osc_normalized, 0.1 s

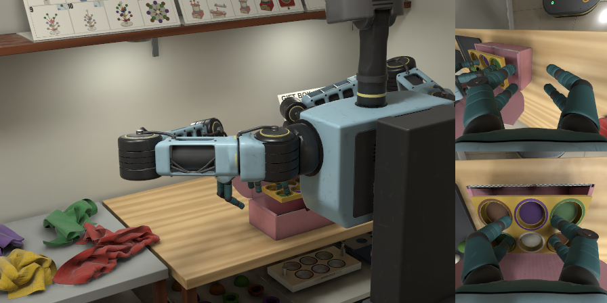R 451 -89 121, -1 0 -100, 2 100 0, 57, tips 19 -37 131, 19 37 131, -19 37 131, -19 -37 131. L 408 102 154, 0 -50 -87, 0 87 -50, 46, tips 18 31 131, 19 -31 131, -19 -31 131, -19 30 131. Base. Camera -972 952 827, 82 -47 -32, -51 -86 -3

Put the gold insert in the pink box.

[0.006, -0.001, -0.030, 0.000, 0.000, 0.000, 0.24, 0.000, 0.000, 0.000, 0.000, 0.000, 0.000, 0.000, 0.000, 0.000, 0.000, 0.000, 0.000, 0.000, 0.000, 0.000, 0.000, 0.000, 0.000, 0.17, 0.000, 0.000, 0.000, 0.000, 0.000, 0.000, 0.000, 0.000, 0.000, 0.000, 0.000, 0.000, 0.000, 0.000, 0.000]
